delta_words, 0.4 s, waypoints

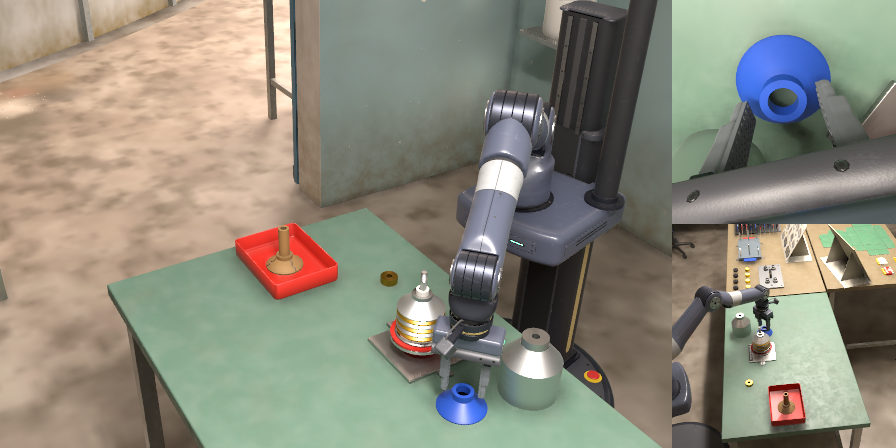R 217 943 1036, 0 100 0, -95 0 32, 52. Camera 990, 0 52 86, 100 0 0

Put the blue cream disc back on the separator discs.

R down 10 away 1 tipaway 0
